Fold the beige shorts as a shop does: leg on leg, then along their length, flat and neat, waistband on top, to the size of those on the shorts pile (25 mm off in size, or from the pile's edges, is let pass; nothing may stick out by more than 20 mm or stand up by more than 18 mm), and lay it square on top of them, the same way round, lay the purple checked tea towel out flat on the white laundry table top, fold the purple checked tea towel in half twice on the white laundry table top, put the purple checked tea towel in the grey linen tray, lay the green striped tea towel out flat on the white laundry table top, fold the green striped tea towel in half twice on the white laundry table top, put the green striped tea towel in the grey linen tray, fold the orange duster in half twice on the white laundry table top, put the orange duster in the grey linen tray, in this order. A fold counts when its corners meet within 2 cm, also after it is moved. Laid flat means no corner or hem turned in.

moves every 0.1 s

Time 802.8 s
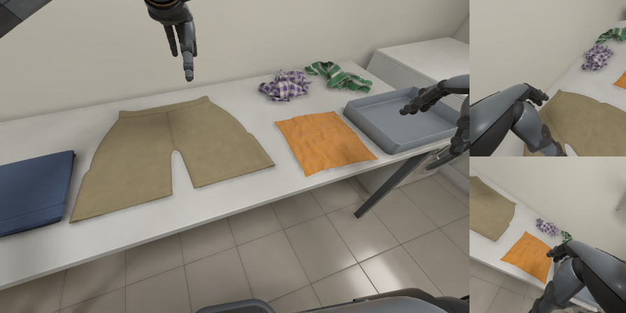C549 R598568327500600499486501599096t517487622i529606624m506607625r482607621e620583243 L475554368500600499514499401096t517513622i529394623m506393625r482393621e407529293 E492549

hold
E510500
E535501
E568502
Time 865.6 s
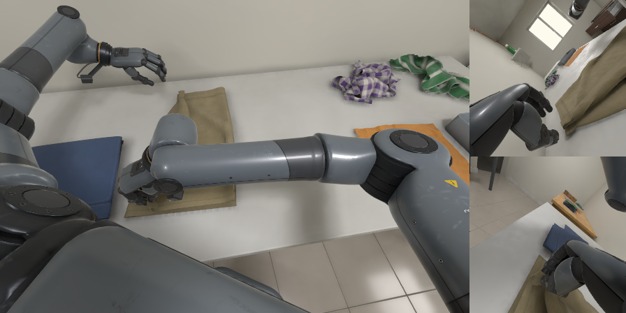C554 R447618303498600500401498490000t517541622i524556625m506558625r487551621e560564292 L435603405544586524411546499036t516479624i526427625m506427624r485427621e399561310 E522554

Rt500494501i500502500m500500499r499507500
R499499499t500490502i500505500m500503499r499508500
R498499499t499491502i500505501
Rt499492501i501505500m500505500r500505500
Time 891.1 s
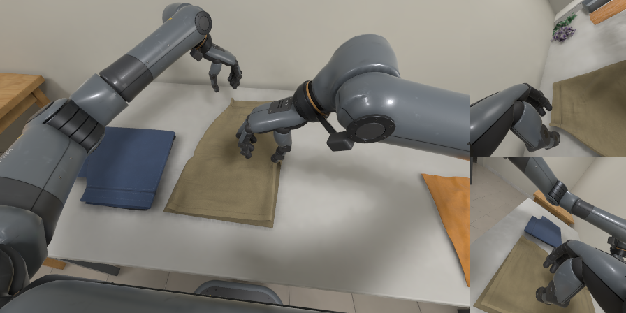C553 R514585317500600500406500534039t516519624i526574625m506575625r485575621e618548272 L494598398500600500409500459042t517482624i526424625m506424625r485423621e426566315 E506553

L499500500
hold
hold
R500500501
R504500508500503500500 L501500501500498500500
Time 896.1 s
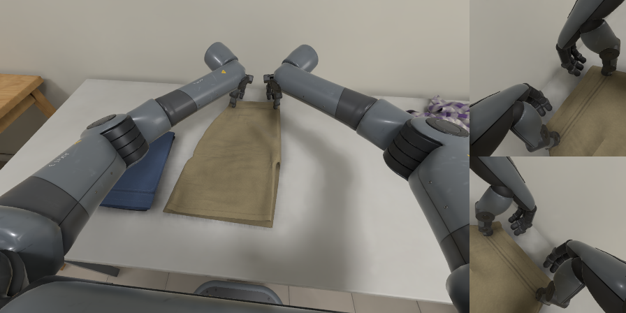C553 R537622408500600497486503599041t516518624i526575625m506576625r485576621e578566303 L504622412499600497466497406042t517482624i526424625m506424625r485423621e444574316 E506553

R500502500 L500501500
R500503500 L500503500
R500504500 L500504499
R500504500 L500504499
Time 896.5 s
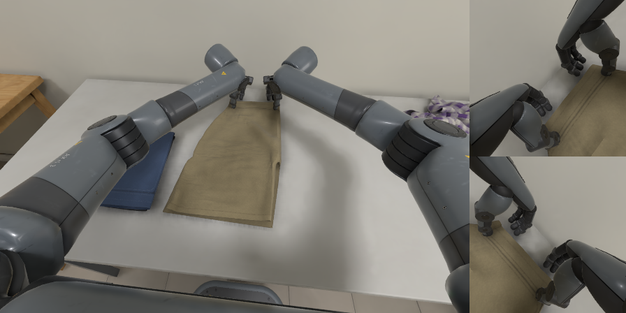C553 R536623408500600497486503599041t516518624i526575625m506576625r485576621e578566303 L504623411499600497466497406042t517482624i526424625m506424625r485423621e444575316 E506553

R500504500 L500504500
R500503500 L500504500
R500504500 L500504500
R500505500 L500505500
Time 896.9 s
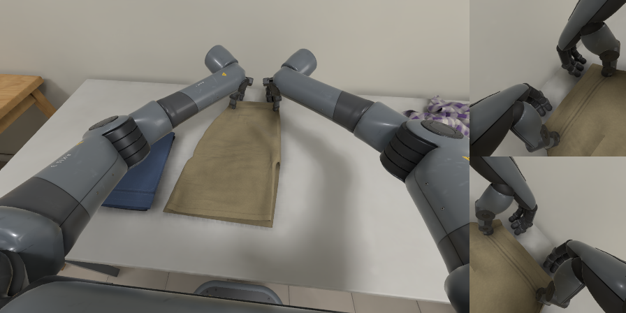C553 R536624408500600497486503599041t516518624i526575625m506576625r485576621e577567303 L504624412499600497466497406042t517482624i526424625m506424625r485423621e445575316 E506553

R500505500t501500500
R500505500
Rt501499500
R500505500
R500506501 L500505500
Rt502499500 Lt501501500
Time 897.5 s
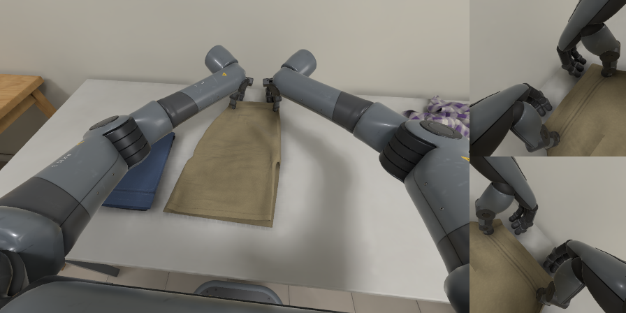C553 R536625408500600497486503599041t516518623i526575625m506576625r485576621e577567304 L504624412499600497465497406041t516482623i526424625m506424625r485423621e445575316 E506553

L500506501
Rt502499500
R500505500
hold
Lt502501501
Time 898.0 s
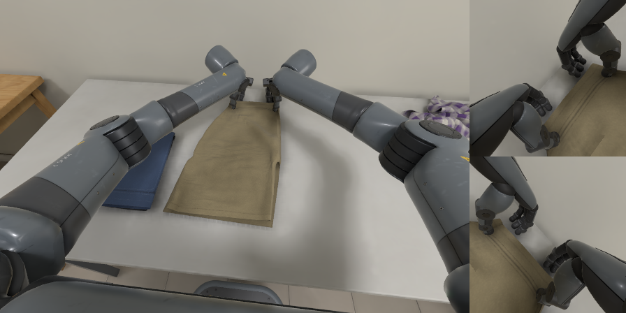C553 R536625408500600497486503599041t517518623i526575625m506576625r485576621e577567304 L504624412499600497465497406042t516483624i526424625m506424625r485423621e445575316 E506553

Rt502499501
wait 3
L500506500
Rt501502500i500499500m500499500r500495500 Lt501499500i500501500r500505500
R500506500500501500500t501506499i500497499m500498499r501494500 Lt501494499i500503500m500502500r501506500
Rt500502500i500499500m500499500r500496500 L500505500t500499500i500501500m500501500r500504500
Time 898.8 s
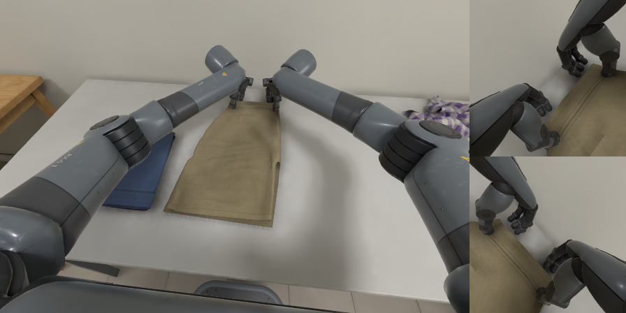C553 R537625408500600497486504599038t516520623i526574624m506574624r485571621e577567304 L504624412499600497465497406039t516481623i526425625m506425624r485428621e445575316 E506553

Rt501506500i500497500m500498500r500497500 Lt501494500i500503500m500502500r500503500
Rt501500500i500501500m500501500r500501500 Lt500499500m500502500r500499500
Rt501506500i500497500m500498500r500498500 Lt501496500m500501500r500503500
Rt501502500i500499500m500498500r500502500 L500506501t501489498i500506499m500503499r500503500
Rt501505500i500498500m500499500r500498500 Lt501498500i500501500m500501500r500502500
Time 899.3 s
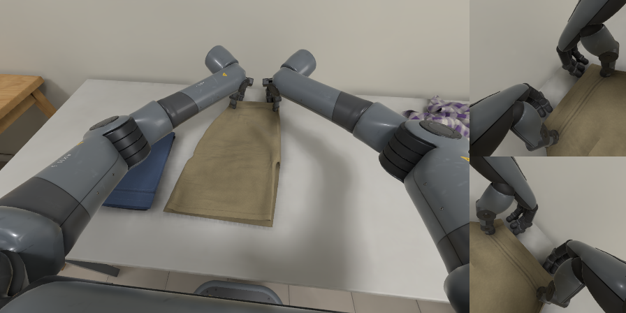C553 R536625408500600496486504599035t516521623i526572624m506573624r485570621e577567304 L504624412499600497465497406032t516477623i526430624m506428624r485431621e445575316 E506553

Rt501511498i500495499m500497499r500498500 Lt501493499i500503500m500502500r500503500
Rt501502500i500499500m500499500r500499500 Lt501502501i500498501m500500501r500497500
Rt501505499i500498500m500498500r500497500
hold
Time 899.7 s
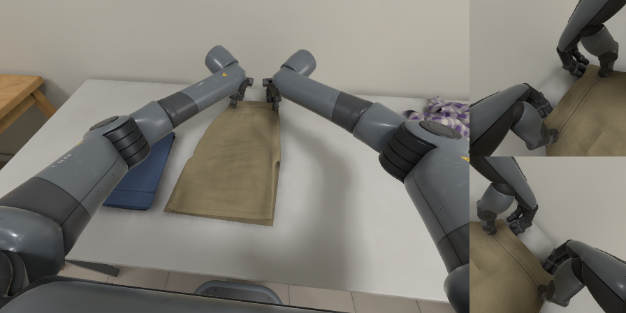C553 R536625408500600496486504599030t516524623i526570624m506571624r486568621e577567304 L504624412499600497466497406032t517477623i526429625m506428625r485429621e445575316 E506553

Rt501507499i500497500m500498500 Lt501499500i500502500m500501500r500503500
Rt501510498i500496499m500498499 L500507501t501494499i500505499m500502499r501507500
R501506502t502516497i499493498m500496499r500499500 Lt501489498i499507498m500504499
Rt502517496i499492498m500495499r500498500 L500506501t500499500i500501500m500501500r500501500
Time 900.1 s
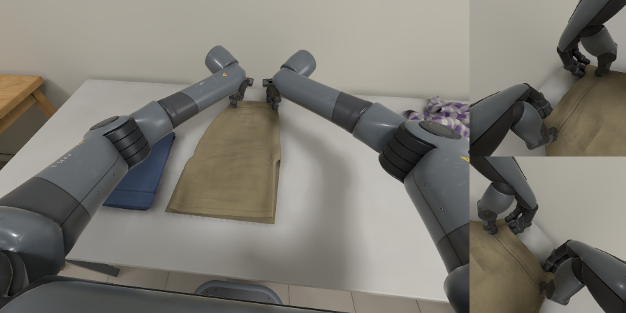C553 R536625408500600497486503599017t517533621i525564623m506568623r486566621e577567304 L504624412499600497466497406024t517473623i525434624m506431624r486435621e445575316 E506553

Rt502512497 Lt501495500i500503500m500501500r500502500
Rt501506499m500497500r500497500 Lt501490498i500506499m500503499
R500505501i500498500m500498500r500497500 L499506501t502482495i499511497m500506498r500503500
Rt500501500m500498500r500497500 Lt502482495i499511497m500506499r500503500
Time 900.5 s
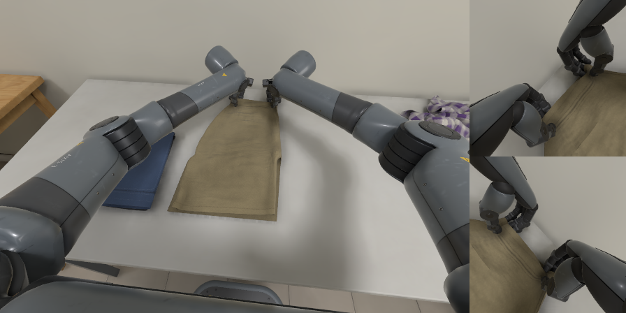C553 R536625408500600497486503599007t518539620i525561623m506564623r486563621e577568304 L504624412499600497466497406011t517464621i525440623m506434623r486437621e445575316 E506553

R501506501t500500501r500497500 Lt502488496i499507498m500505499r500503500
Rt500498502i500500501 Lt501496499i500503500m500503500r500503500
Rt500501500i500498500m500498500 L500506501t501496499i500503500r500503500
Rt500502500i500497500r500498500 Lt500497500m500502500
Rt501507498i500494499m500496500 Lt501492498i500506499m500504500r500502500
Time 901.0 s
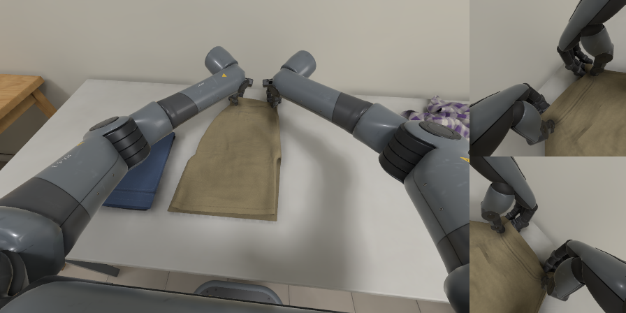C553 R536625408500600497486503599005t518539621i525560623m506562623r486560621e577568304 L504624412499600498466497406004t518461620i525442623m506438623r486441621e445575316 E506553

Rr500498500 Lr500502500
Rt502513495i499491497m500495499r500498500 Lt502487495i499509497m500505499r500502500
Ri499491497m500495499r500498500 Lm500505499r500503500
Rt502515494i499488496m500494498r500498500 Lt502483494i499512496m500506498
Rt502515494
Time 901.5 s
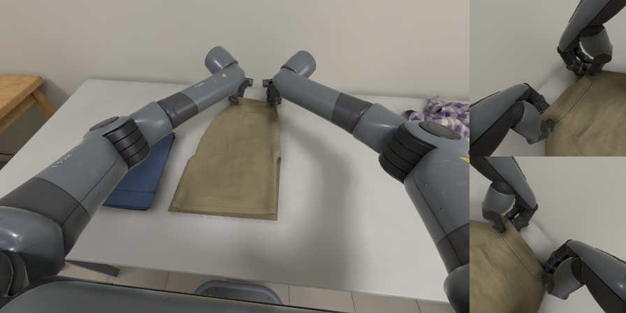C553 R536625408500600497486503599000t518543620i525559624m506559623r487557621e577568304 L504624412499600498466497406001t517459620i524443623m506440624r487444621e445575316 E506553

R500506501t502516493i499487495m500494498r500498500 Lt503482493i499513495m500506498r500502500
Rt502517493i499486495m500494498 Lt503482492i499515494m500507497r500502500
Rr500498500 Lt503481492m500508497r500502500
Rm500494498
Rt503518492i499485494m500493497
Rr500499500 Li499516494m500508497r500501500
L500506501t503481491
Lr500501500
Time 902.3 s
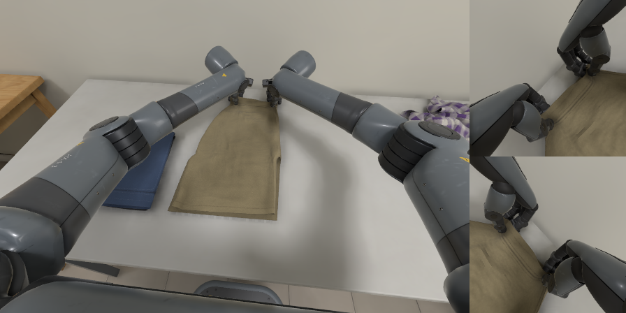C553 R536625408500600497486503599000t517544620i525559624m506558624r487554621e577568304 L504624412499600498466498406000t517458621i524443624m506441624r487447621e445575316 E506553

Lm500508497r500501500
L499506500t504480491
Rm500493497 Li499516493
Lm500508496r500501500
R500504500 L499504500m500509496
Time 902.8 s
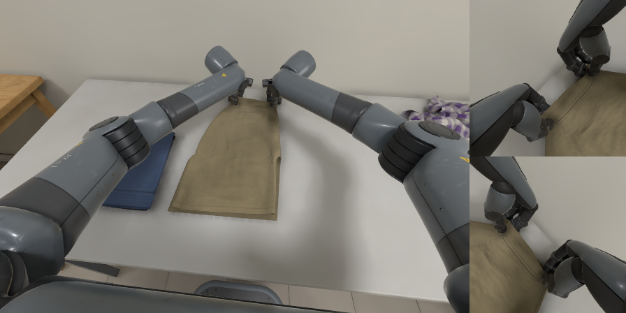C553 R536625408500600497486503599000t517544620i525559624m506558624r487554621e577568304 L504624412499600498466498406000t516457621i524443624m506442624r487448621e444575316 E506553

R500498499 L499499499
R500490498i499484494 L499491498
R500481496r500499500 L499483496
R499475494 L499477493t504480491i499517493
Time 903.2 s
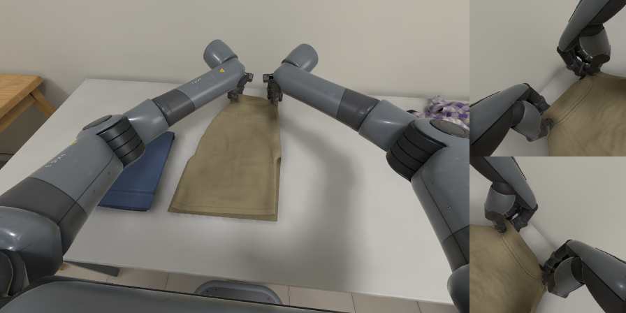C553 R536620406500600497486503599000t517544620i525558624m506557624r487553621e580566302 L504619410499600497466497406000t516457621i524443624m506443624r487449621e442575315 E506553

R500473493t503518492 L500475492
R500475492 L500476492
R500476491m500493498 L499476491
R499477489m500493497 L499477489r500501500
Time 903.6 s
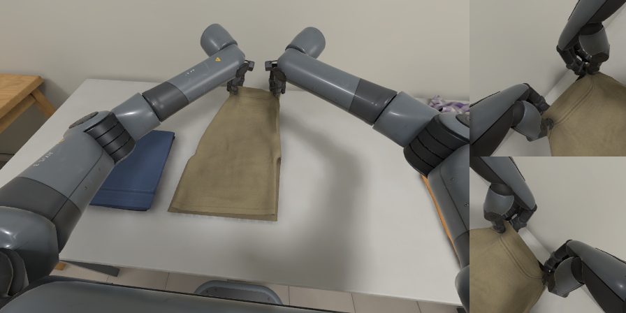C553 R536609403500600497487503599000t517544621i525559625m506557624r487553621e585562301 L503608406499600497466497406000t516457621i524444625m506443624r487449621e438573316 E506553

R498477488t503519491i499483493r500499500 L499477488
R499477487 L498478487
R499478486m500493497e512489496 L499479486
R498480485 L499480486500500500500
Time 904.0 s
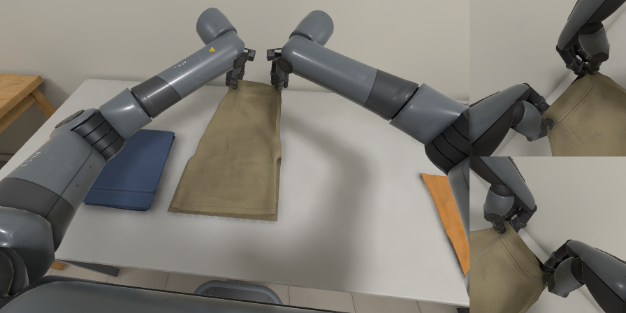C553 R535600398500600497487503599000t517544621i525558624m506557624r487552621e590558299 L503600401499600497466497406000t516457621i524444625m506443624r487449621e433571316 E506553

R498481484501500500500 L498481485501500499500e486496498
R499482483503500500500 L498482483502500499500
R498483481504499500500 L498483481503500499500
R498484480503499500500 L498483481504500499500
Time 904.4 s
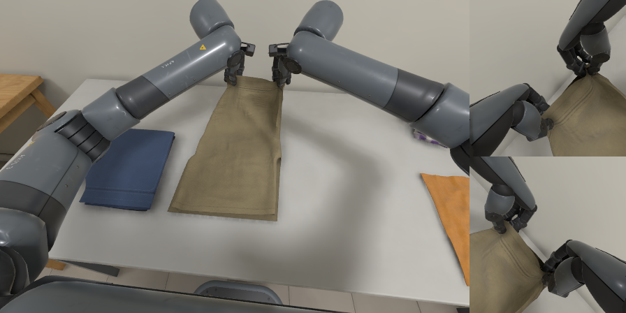C553 R534591389500600502486498599000t517544621i525559624m506557624r487552621e596556296 L502591393501600502466502406000t516457621i524444625m506443624r487450621e427571314 E506553

R498485479503500501500 L498484480503500499500
R498486480503500501500 L498485480503500499500
R498488481503500500500 L498488481502500499500
R499491484502500500500 L498491484502500499500
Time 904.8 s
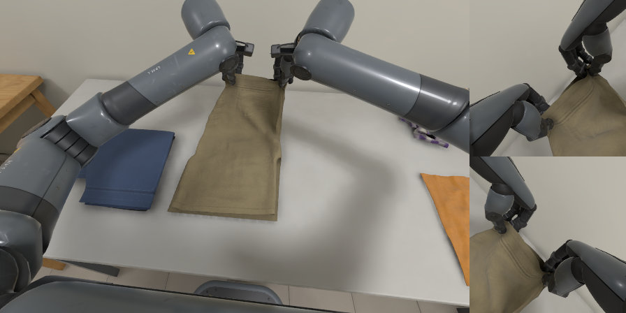C553 R533585381499600507486493599000t517544621i525558624m506557624r487552621e602555291 L501585384502600506466507406000t516457621i524444625m506443624r487450621e421572312 E506553

R499493488501500500500 L499493488
R499496493501500500500 L499496493
L500499498500500500500
hold
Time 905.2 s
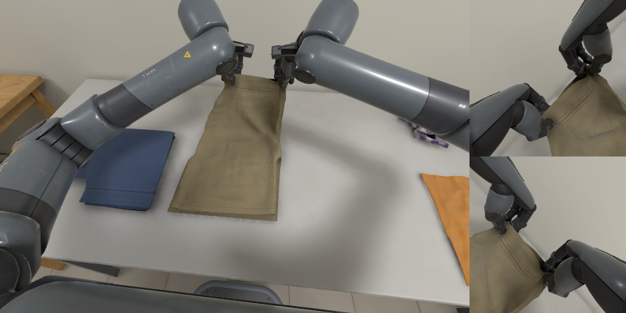C553 R533584378499600508486492599000t517544621i525559624m506557624r487552621e604555290 L501583382503600507466508406000t516457621i524444625m506443624r487450621e419573311 E506553

hold
hold
L500499499
hold
R500498497 L500498497501500500500
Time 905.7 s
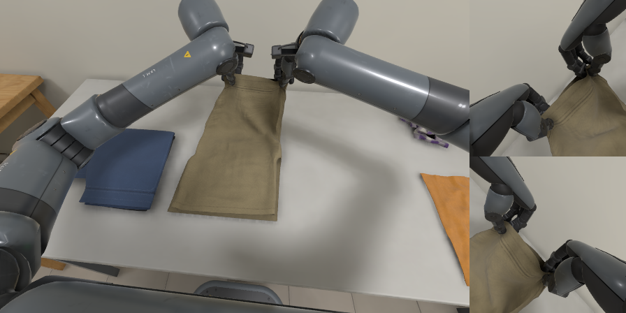C553 R533584378499600508486492599000t517544621i525559624m506557624r487552621e604555290 L501583382503600507466508406000t516457621i524444625m506443624r487450621e419573311 E506553

R499494491502500501500 L500494492502500499500
R499491486503500501500 L499491487503500499500
R498489484503500501500e509494492 L499490484504500499500
R498490486503500500500 L499492486503500499500
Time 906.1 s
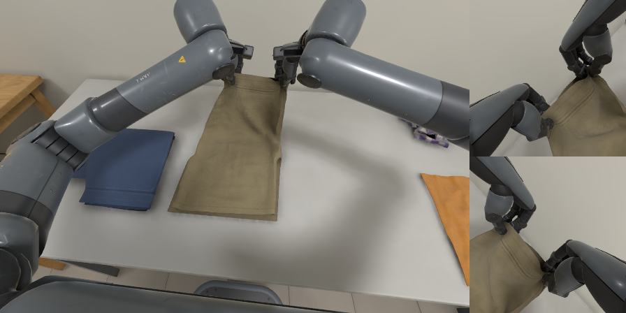C553 R533581374498599511486489598000t517544621i525559624m506557624r487552621e607554287 L500581378504599511466511407000t516457621i524444625m506443624r487450621e417574309 E506553

R499495493502500500500 L499495493
R500499499
L501500501500500500500
hold
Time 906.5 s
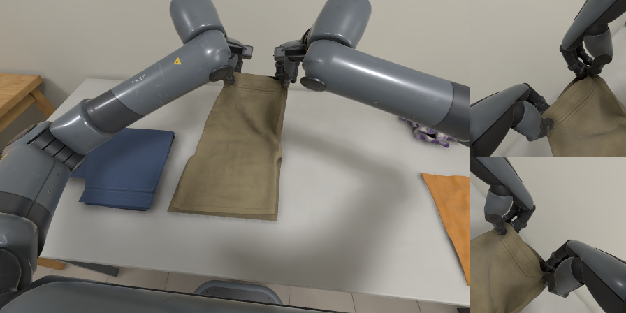C553 R533579372498599514486486598000t517544621i525559625m506557624r487552621e608553286 L500579375505599513466514407000t516457621i524444625m506443624r487450621e416573309 E506553

L500500499
hold
hold
R499499500
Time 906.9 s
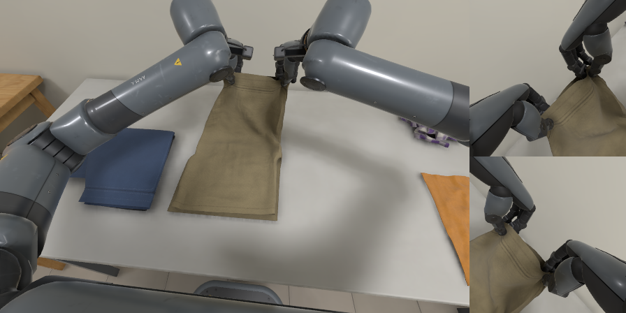C553 R533579372498599514486486598000t517544621i525559625m506557624r487552621e608553286 L500579375505599513466514407000t516457621i524444625m506443624r487450621e416574309 E506553

hold
hold
hold
hold
B496500500
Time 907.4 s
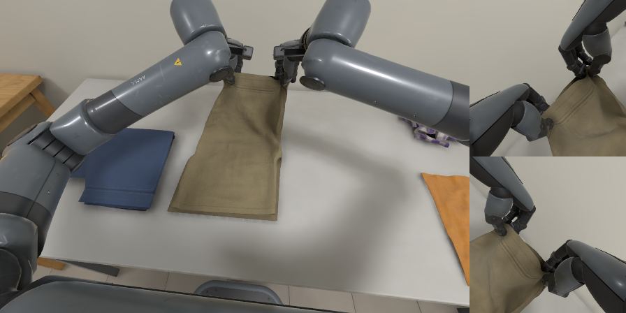C553 R532579372498599513486486598000t517544621i525559625m506557624r487552621e608553286 L500579375505599513466514407000t516457621i524444625m506443624r487450621e416574309 E506553

B486500500
B471500500
B458500500
B448500500
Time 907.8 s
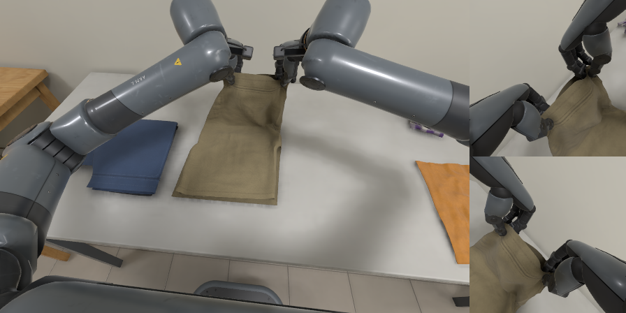C553 R532579372498599513486487598000t517544621i525559625m506557624r487552621e608553288 L500579375504599512466513407000t516457621i524444625m506443624r487450621e416573311 E506553

B444500500
B445500500
B450500500
L500502503500500500500 B459500500
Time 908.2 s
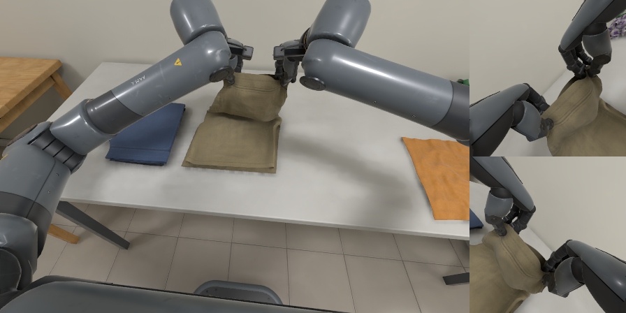C553 R532578372498599514486486598000t517544621i525559625m506557624r487552621e608553289 L500579375505599513466514407000t516457621i524444625m506443624r487450621e416574312 E506553

B472500500
B487500500
hold
hold
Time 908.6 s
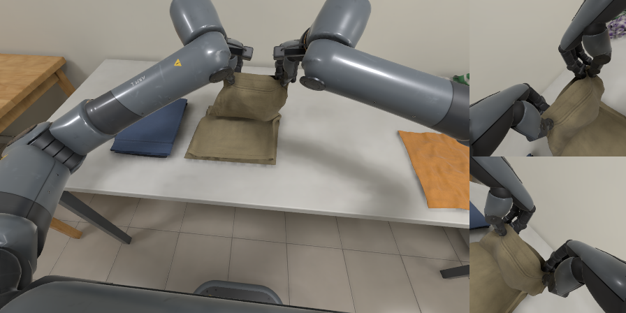C553 R532579372498599514486486598000t517544621i525559625m506557624r487552621e608553286 L500579375505599513466514407000t516457621i524444625m506443624r487450621e416574309 E506553

B500500500
hold
hold
hold
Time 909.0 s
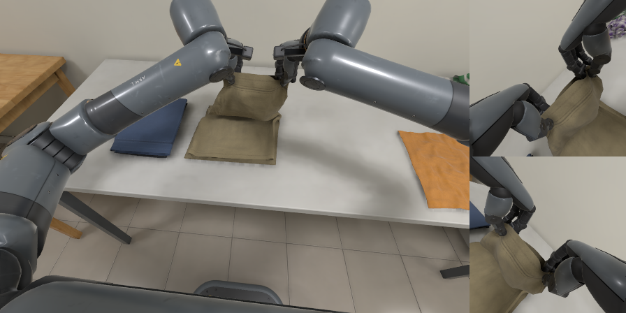C553 R532578372498599514486486598000t517544621i525559625m506557624r487552621e608553287 L500578375505599513466514407000t516457621i524444625m506443624r487450621e416574310 E506553

hold
hold
hold
hold
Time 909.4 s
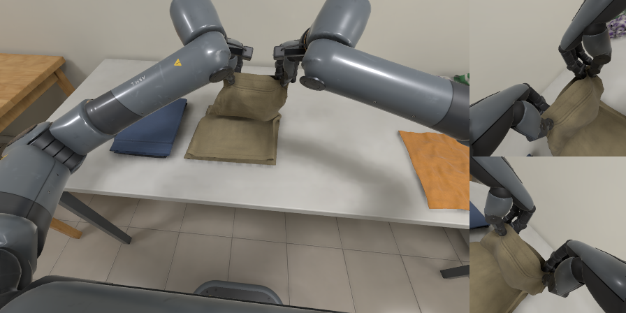C553 R532579372498599514486486598000t517544621i525559625m506557624r487552621e608553286 L500579375505599513466514407000t516457621i524444625m506443624r487450621e416574309 E506553

hold
hold
hold
hold
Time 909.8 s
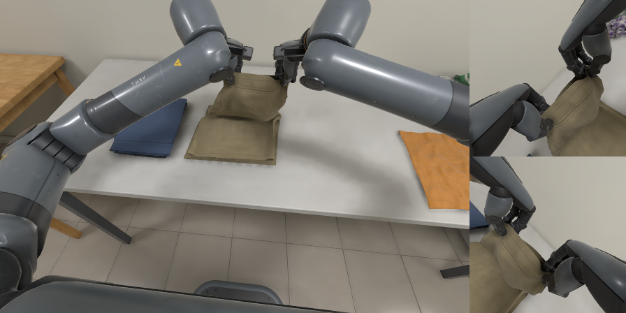C553 R532579372498599513486486598000t517544621i525559625m506557624r487552621e608553286 L500579375505599513466514407000t516457621i524444625m506443624r487450621e416574309 E506553

R500501494501500500500 L500501494501500500500
R500503489502500500500 L499503489502500499500
R499506484503500501500 L499506484503500499500
R499509480504500501500 L499508481503500499500
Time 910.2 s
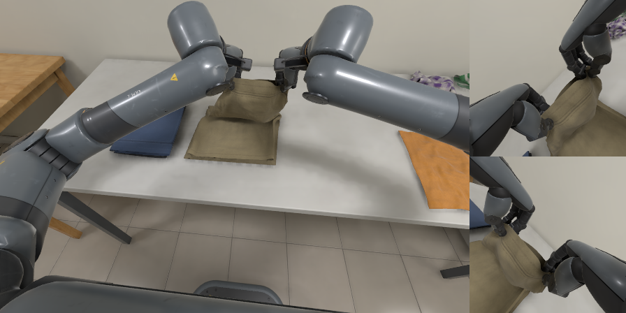C553 R532581367497598517487483598000t517545621i525559625m506557624r487552621e610554283 L500581370506598517466518408000t516457621i524444625m506443624r487450621e413576307 E506553

R500510479504500500500 L498510480503500499500
R500511480504500500500 L498511479504500499500
R499512480503500501500 L498512480504500498500
R499513481503500501500 L498512481503500498500
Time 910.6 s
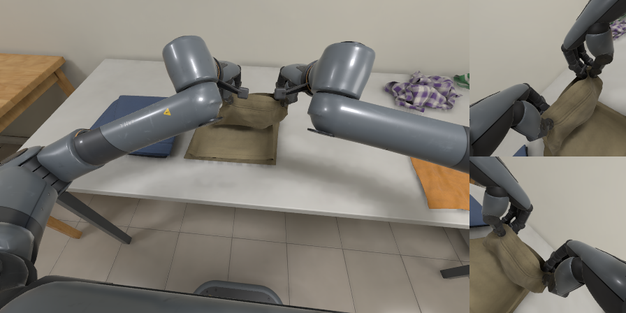C553 R532586358496597523487477596000t517545621i525559625m506557624r487552621e615557277 L499586362509597522467524409000t516457621i524444625m506443624r487450621e408581301 E506553

R499513482504499500500 L499513482503500499500
R499514482505500500500 L499514482504500499500
R498515482505500501500 L498515483505500499500
R498516483505500501500e505508488 L498515484505500498500
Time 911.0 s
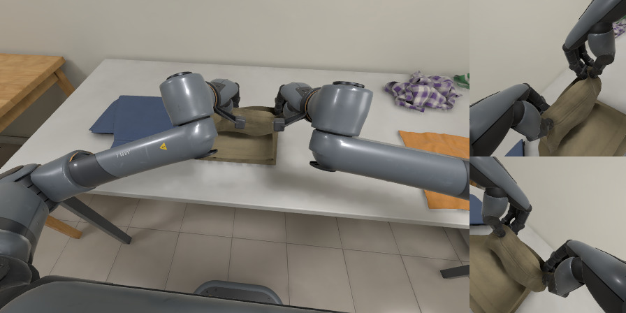C553 R531592351495595530487469594000t517545621i525559625m506557624r487552621e617562272 L498592354510595529467530411000t516457621i524444625m506443624r487450621e404586295 E506553

R498517484505500501500 L498517484505500498500
R499517485505500501500 L498517484505500498500
R499518485505500501500 L499518485505500498500
R499518485505500500500 L499518485505500499500
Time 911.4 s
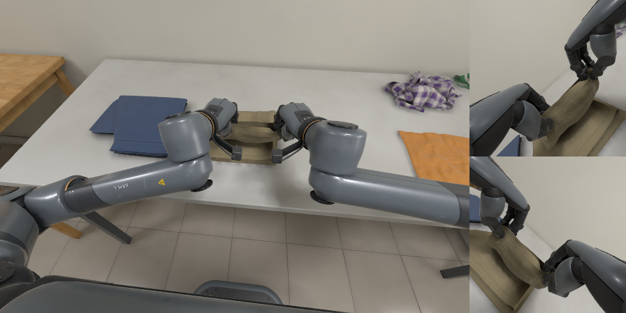C553 R531598345494593537487462592000t517545621i525559625m506557624r487552621e619567266 L498599348513593535469538413000t516457621i524444625m506443624r487450621e400591286 E506553

R498519485505500500500 L498518485505500499500e491507482
R498518486506500501500 L498518486506500498500
R499519487506500501500 L498519486506500498500
R499520487506500501500 L499519487505501498500
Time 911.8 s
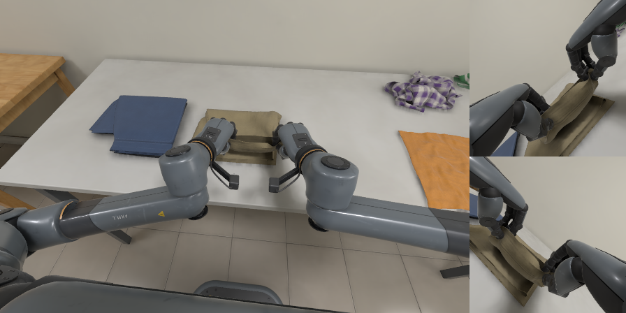C553 R530607338494588546488453588000t517545621i525559625m506557624r487552621e620574260 L497607342516588544470547417000t516457621i524444625m506443624r487450621e397595277 E506553

R499520488506500501500 L499520488505501498500
R499520489506499501500e500511487 L499520489506500498500
R499519491505499501500e500509489 L499519491505500498500
R500516493504500501500e499509491 L499517493504500498500
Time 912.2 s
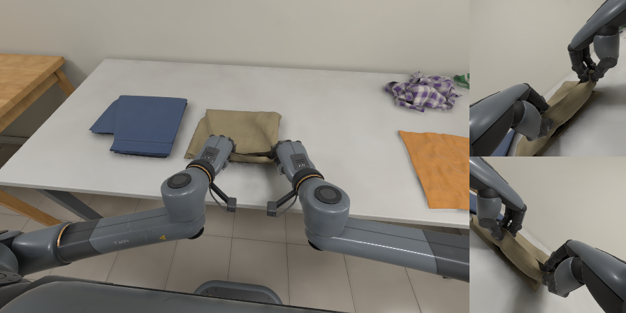C553 R529616334492584553488446583000t517545621i525559625m506557624r487552621e620579254 L497616338519584551471554421000t516457621i524444624m506443624r487450621e395598269 E506553

R500512495503500501500e499506494 L500512495504500499500
R500509497503500500500 L500509496
R500505499 L500505498501501499500
hold
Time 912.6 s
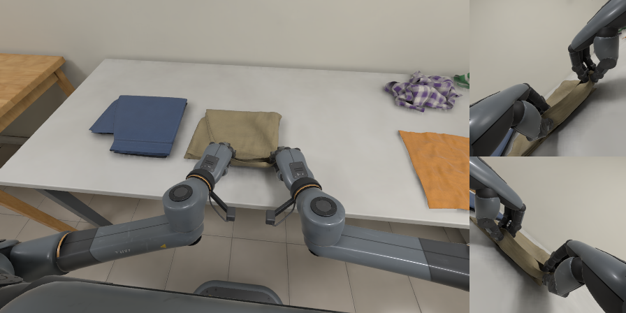C553 R529619333492582556488443581000t517545621i525559625m506557624r487552621e619582252 L497619336520582553471557423000t516457621i524444625m506443624r487450621e394599265 E506553

hold
hold
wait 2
R501500500
hold
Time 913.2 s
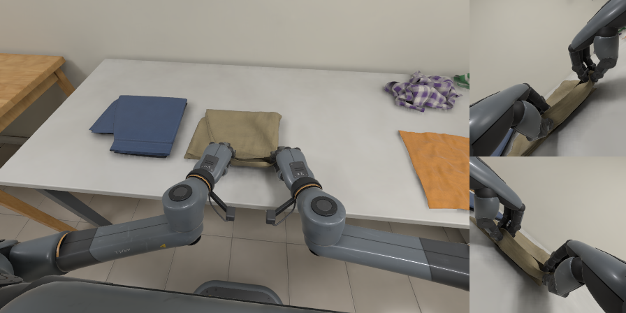C553 R529619333492582556488443581000t517545621i525559625m506557624r487552621e619581252 L497619337520582553472557423000t516457621i524444625m506443624r487450621e394599265 E506553

hold
hold
R500500497 L499500497500499500500
R499501495i499483494 L499500495
R499500495t502512495i499487496m500495498r500502500 L500500496t503486494i499512495m500506498r500498500
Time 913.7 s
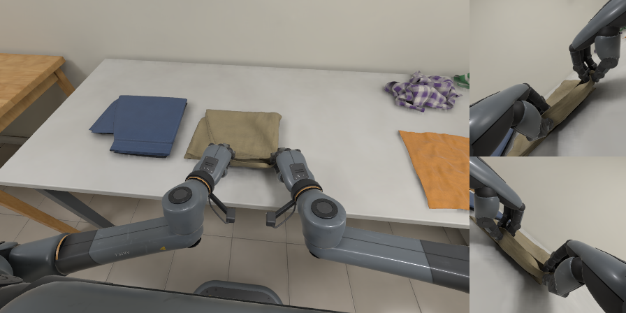C553 R529619332492582556488443581000t517544621i525558625m506557624r487552621e619582252 L496619335520582554472557423000t516457621i524444625m506443624r487450621e394599264 E506553

Rt501499500i500496498m500500499r499506500 L500500498t502499500i500503499m500501500r499493500
R500500499499500500500t500489503i500503500m500505501r499507500 L500500499499500501500t501510502i500495500m500496500r499490500
R500500500498500500500i500502500m500503500r499506500 Lt501509502i500496500m500497500r499492500
Rt501484502i501507500m500508500r499509500 L500499499499500501500t501515502i501491500m500491500r499492500
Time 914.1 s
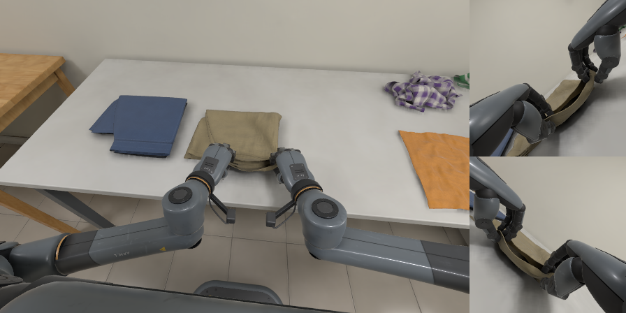C553 R529619331492583555488444582008t517535623i525560625m506560624r486559621e619581252 L496619335519583553472556422008t517465623i525440624m506440624r486440621e394599264 E506553

R500500499498501500500t500494501i500503500m500502500r500504500 L500500499498500501500t500506501i500496500m500497500r500497500
R500501497495500499500t500492500i501507500m500507500r499508500 L500500497495500501500t500508500i501493500m500493500r499493500
R499501494492500499500t500499500i500502500m500502500r500502500 L500500495492500502500t500501500i500498500m500498500r500497500
R498501491490500499500t500494500i501507500m500507500r499507500 L499501492490500504500t500506500i501493500m500493500r499492500e501496509
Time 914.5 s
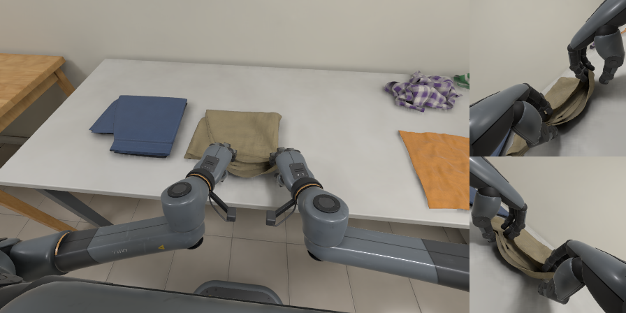C553 R529620329493588547488452587021t517528624i525566625m506566624r486566621e620581252 L496619333516588545470548417022t517472623i525434624m506434624r486434621e394599265 E506553

R498501488489500498500t500498500i500502500m500502500r500502500 L499502488490500504500t500502500i500498500m500498500r500497500e501497508
R498502487491500498500t500494500i501506500m500506500r499506500 L499502487491500503500t500506500i501495500m500495500r499494500e501499504
R496502487493499499500t500498500i500501500m500502500r500502500e497509495 L498502487493500502500t500502500i500498500m500498500r500498500e501500501
R486500486495496500500t500496500i500504500m500504500r500504500e484542474 L499501489496500502500t500504500i500496500m500496500r500497500e501501500
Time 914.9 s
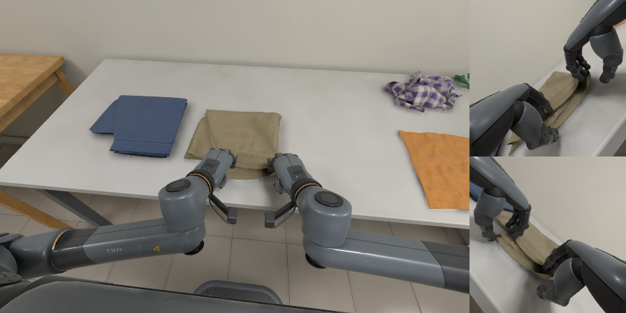C553 R527620323494593535486464592031t517523624i526570625m506571624r485571621e619581252 L495620327512593534468536412031t517477623i526429625m506429624r485429621e394598267 E506553

R489499488497498500500e466571446 L499501490497499502500e501501499
R505500493498502499500e452570430 L499500491497499501500r500498500
R510502493498503499500m500501500e447554434 L499500491
R505502493499502499500t500499500e449537449 L500500492498500501500t500501500e501504494
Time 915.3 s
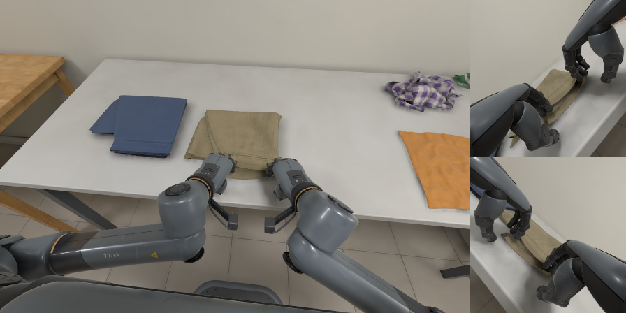C553 R527620320494595532487468594035t517521624i526573625m506573624r485573621e601609227 L495621324511594531468533411035t517479623i526427625m506427624r485427621e395599267 E506553

R501501494499501499500e454525463 L500501494e505511486
R501501496e466515476 L499501496499500500500e507513483
R501500498500500499500e483507489 Le504508489
R500500500e495501498
